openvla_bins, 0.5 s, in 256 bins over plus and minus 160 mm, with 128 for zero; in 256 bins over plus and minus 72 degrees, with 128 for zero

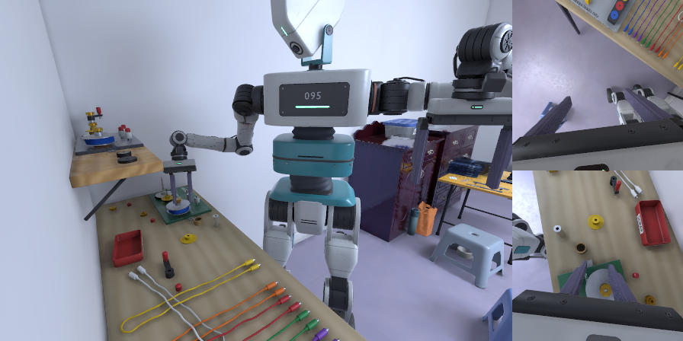R -304 123 1022, 10 99 -9, -98 9 -18, 51. L 417 19 523, 3 95 32, -96 -6 27, 128. Base. Camera 515, -3 -95 -32

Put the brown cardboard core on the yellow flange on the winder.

177 162 106 128 123 126 101 128 128 128 128 128 128 255 128 128 128
